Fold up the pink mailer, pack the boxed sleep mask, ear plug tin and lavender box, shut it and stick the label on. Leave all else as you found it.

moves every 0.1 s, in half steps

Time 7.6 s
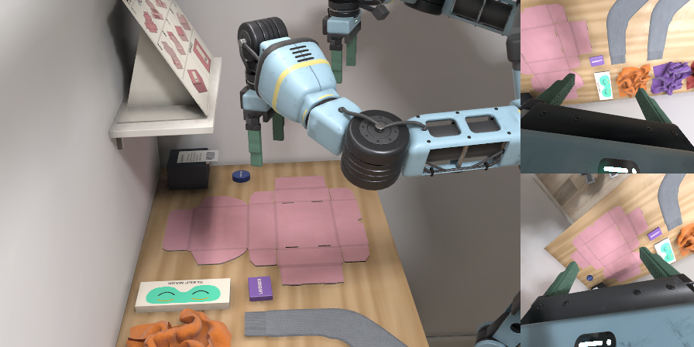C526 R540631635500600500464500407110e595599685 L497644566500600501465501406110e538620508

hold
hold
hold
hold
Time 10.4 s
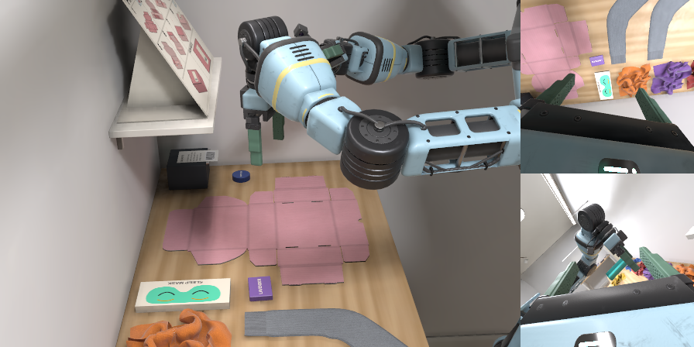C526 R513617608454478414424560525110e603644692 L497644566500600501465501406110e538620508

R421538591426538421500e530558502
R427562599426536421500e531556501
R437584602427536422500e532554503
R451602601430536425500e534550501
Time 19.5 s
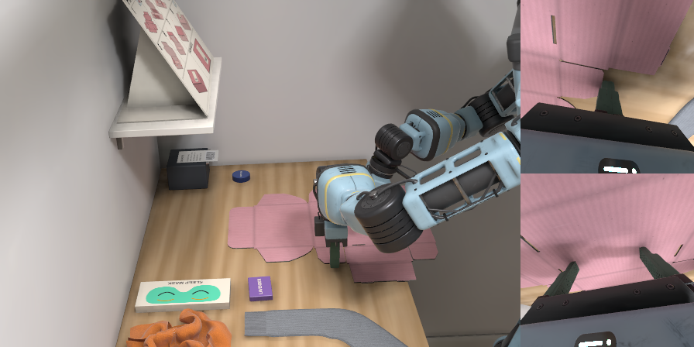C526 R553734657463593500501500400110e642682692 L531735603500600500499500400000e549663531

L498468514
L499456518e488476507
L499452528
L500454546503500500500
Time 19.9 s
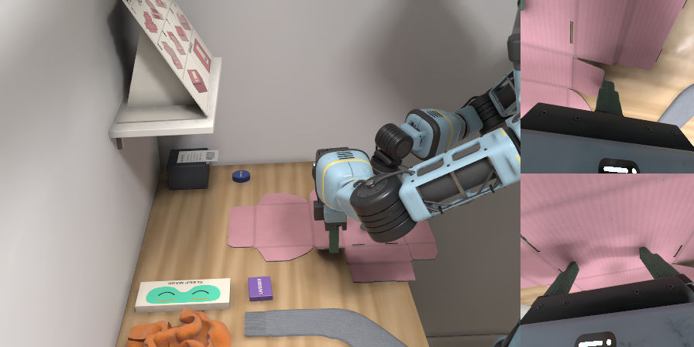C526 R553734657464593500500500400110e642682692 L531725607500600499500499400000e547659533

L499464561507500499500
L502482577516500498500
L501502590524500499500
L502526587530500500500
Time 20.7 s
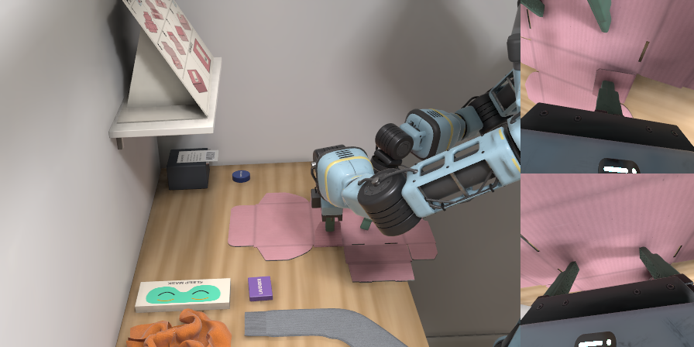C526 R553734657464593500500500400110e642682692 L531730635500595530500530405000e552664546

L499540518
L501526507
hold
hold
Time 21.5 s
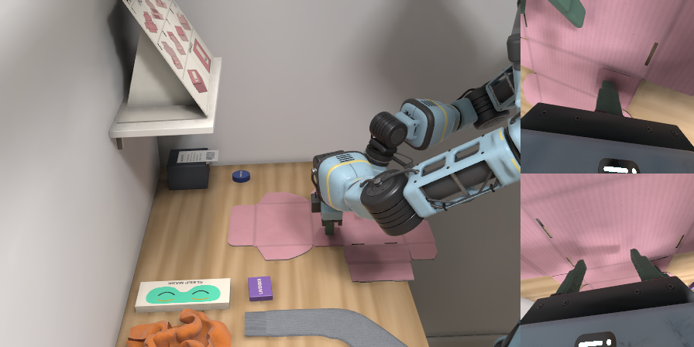C526 R551728663469595500501500400073e639679695 L531733637500595531500531405000e554665548

R458490580501500484460
R454496584501500484460
R454500581501500484460
R457502579499500486463
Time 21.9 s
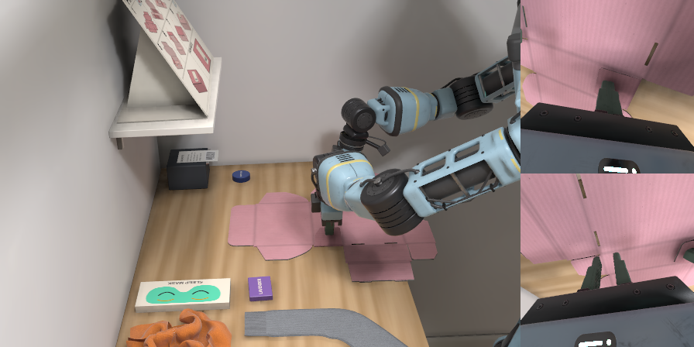C526 R541726681480598500501500400016e629672696 L531733637500595531500531405000e554665548

R463504577499500486500
R467508571501500484500
R472512565502502483500
R477516558501502484500
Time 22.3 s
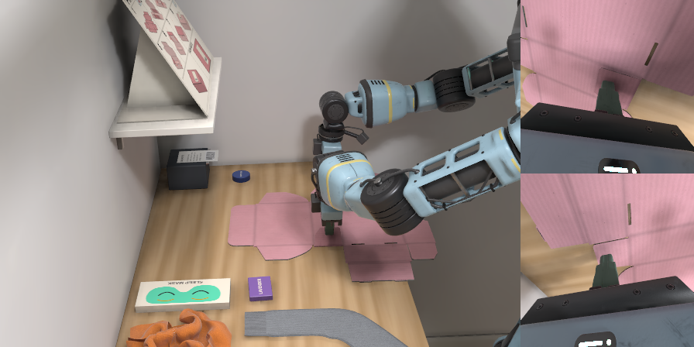C526 R535728694491600500500500400000e617665693 L531733637500595531500531405000e554665548

R482516552501500484500
R485516547502500486500
R490512530501500492500
R497506512
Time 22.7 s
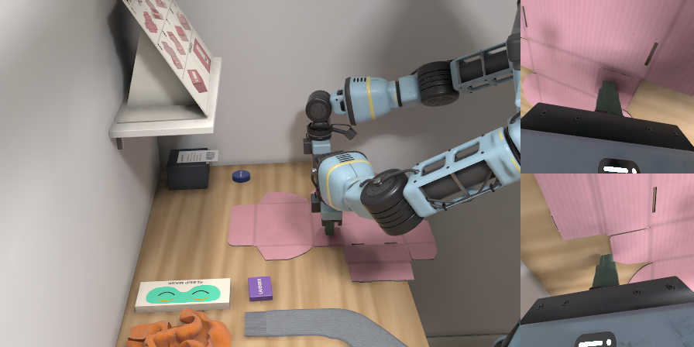C526 R532730703500600499501499400000e604658685 L531733637500595531500531405000e554665548

hold
hold
hold
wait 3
R500504503
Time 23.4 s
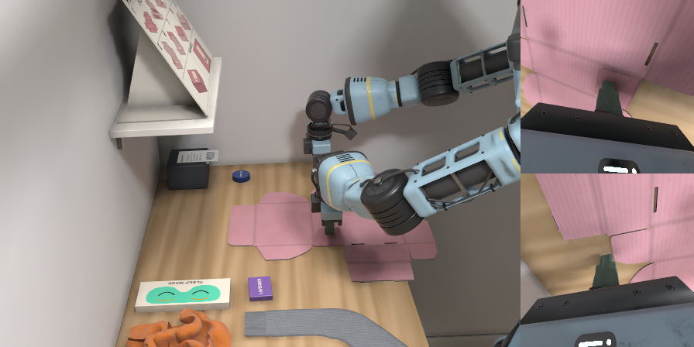C526 R532730703500600500500500400000e604658685 L531733637500595531500531405000e554665548

hold
R498504501
hold
hold
R505514504500502500500
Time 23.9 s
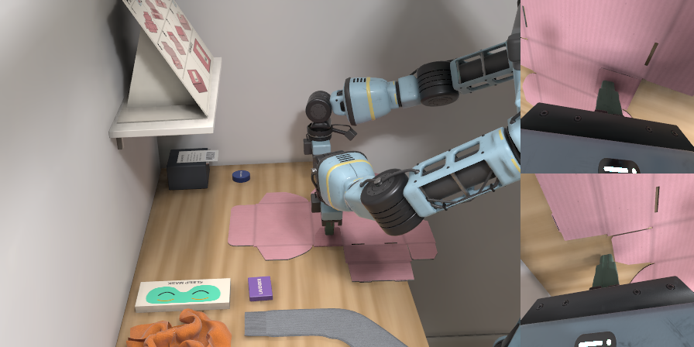C526 R532731704500600500500500400000e604657685 L531733637500595531500531405000e554665548

R509528505500506500500
R508530507
R502522503
hold
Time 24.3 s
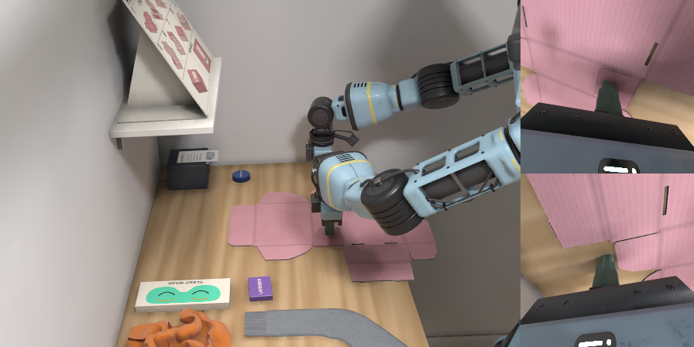C526 R533735704500600500498500400000e604659684 L531733637500595531500531405000e554665548

hold
R498506491
R499500483
R500486480
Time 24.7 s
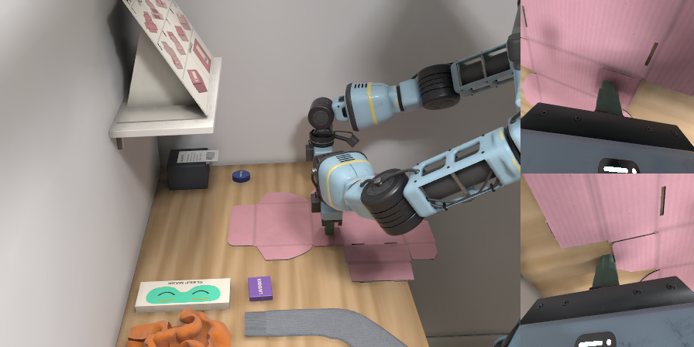C526 R533735703500600500498500400000e605660684 L531733637500595531500531405000e554665548

R499468488
R498458481 L500512500
R496456472
R496458455
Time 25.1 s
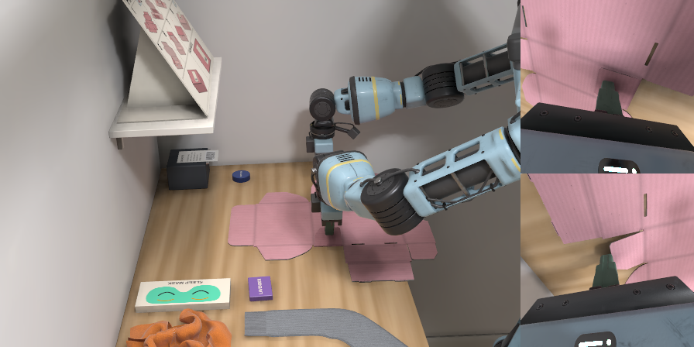C526 R533727700500600501497501400000e609660689 L531733637500595531500531405000e554665548

R495466438492500499500
R496484420482498499500
R496504410474498500500e503516490
R495512418468500502500
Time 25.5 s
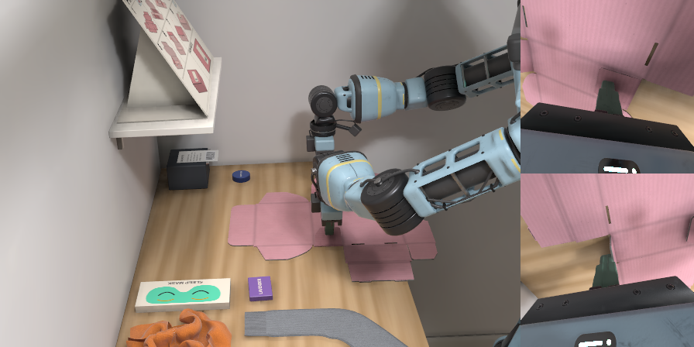C526 R533722687500600493498493400000e610662688 L531733637500595531500531405000e554665548

R497522427466500501500
R498534441473500501500
R497544457480500500500
R498546471
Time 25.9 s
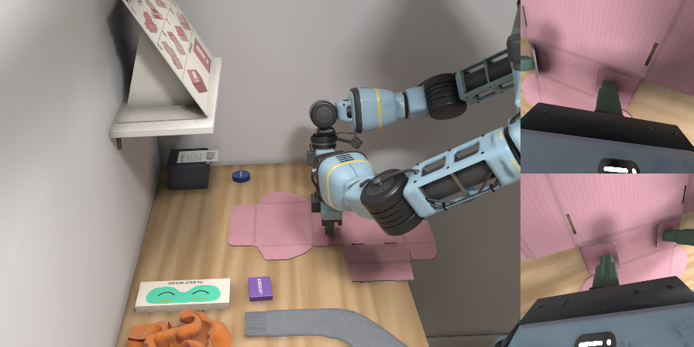C526 R533729672500596470498470404000e609666683 L531733637500595531500531405000e554665548

R499542483496500501500
R499526493
hold
hold
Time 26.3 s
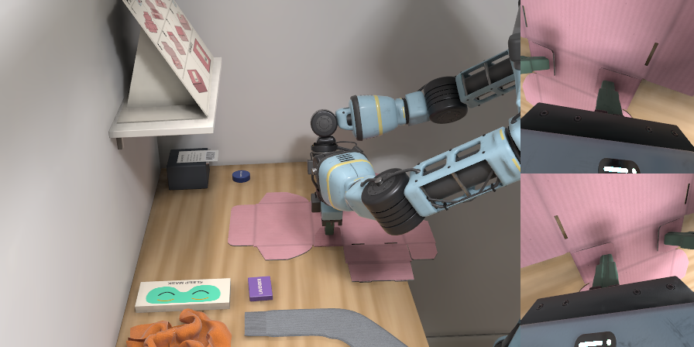C526 R532733670499595469498469405000e608667681 L531733637500595531500531405000e554665548

R500500503 L500496497500502500500
R500484510 L501480494500504500500
R501468517504500499500 L499466488497504500500
R501458524508500501500 L499458483493504501500
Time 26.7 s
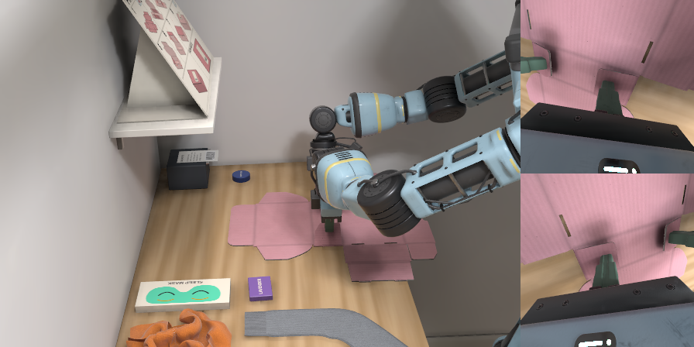C526 R532729672499595470498470405000e609667683 L531729636500595530498530405000e552664546

R504462532514500499500 L501462469484502499500
R507470542522500498500 L504470456477500500500
R518480549526500498500 L515478451473500501500
R534490550529500498500 L529488450470500500500e489480496
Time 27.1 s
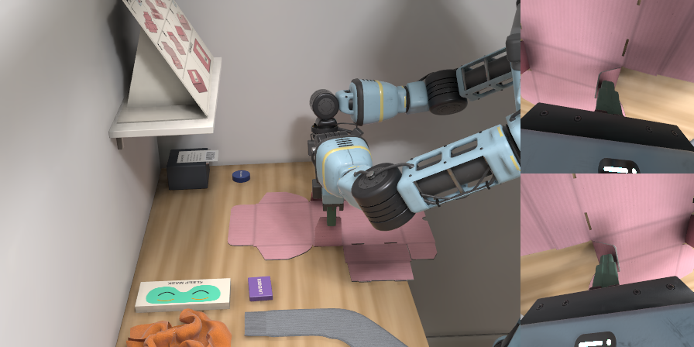C526 R533722679499598482498482402000e611664688 L532722629500598518497518402000e549659544

R547496537526500498500 L542496460473500501500
R549500520520500500500 L546500475478500502500
R532504508510500500500 L531502488
L509502495496500498500
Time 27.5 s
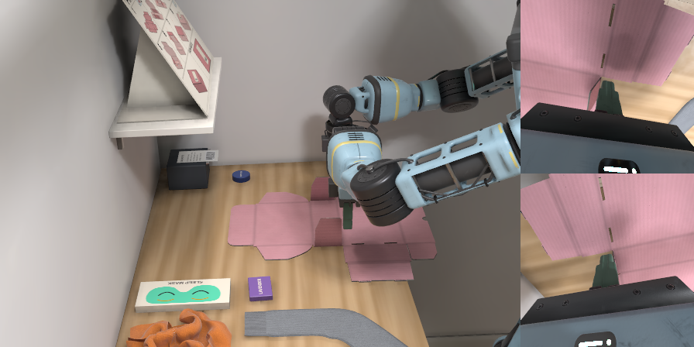C526 R543721686500600499498499400000e620666695 L541720621499600501497501400000e549658545

R500502500502500499500
R499502498
L501502502
hold
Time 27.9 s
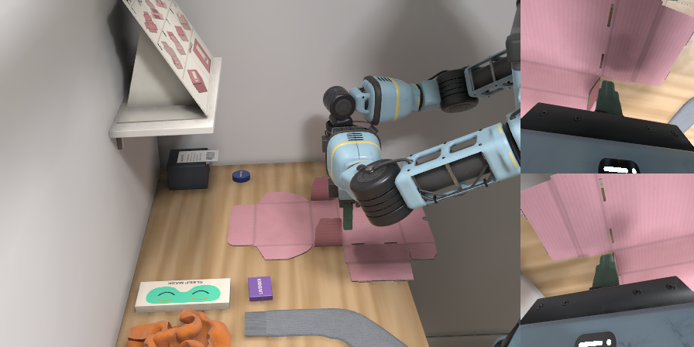C526 R543721686500600500498500400000e620666695 L541721621500600500497500400000e549658545

hold
L501502502
R500500497 L503504500
hold
R500500500
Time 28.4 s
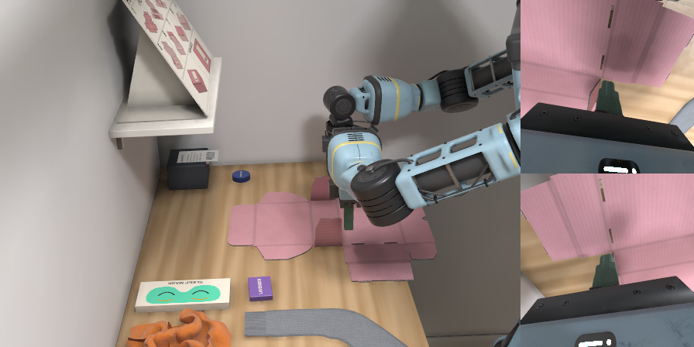C526 R543721685500600500498500400000e620666694 L541721621500600500497500400000e549658545

hold
hold
R522510476500500500540 L520504503509500508500
R538520451500500500540e529520505 L543506507518498517500
R529524440500500500540 L565508508520498520500
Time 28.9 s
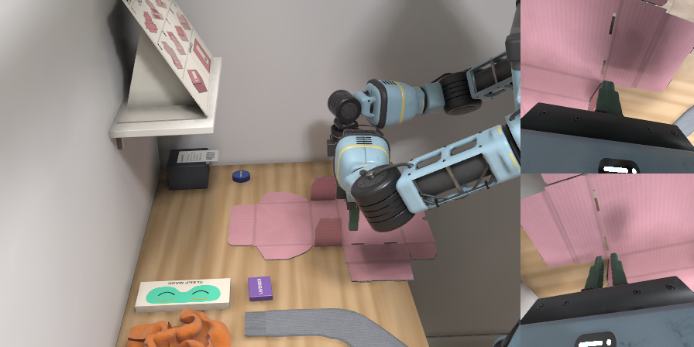C526 R546723682500600500498500400015e623669695 L544722622496600504497504400000e549660542

R508518441500500500540 L577506514522498521500
R493518442499500498540 L586510517519498518500e518528501
R487516447500500500540 L592510520514498515500
R489520456500500500540 L594510521510496513500
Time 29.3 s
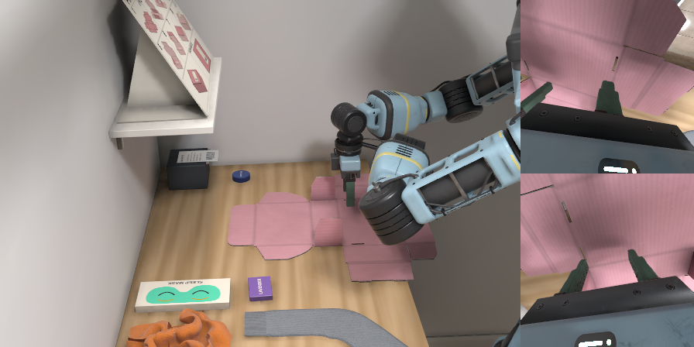C526 R547727668500600500498500400080e621672690 L564724626479596519497519402000e553667542

R491528466500500500531 L596510519509496511500
R495532481 L594508521509498511500e540530542
R499534493 L593510522508498514500e544526547
R499532498 L586516522508496514500e550528548
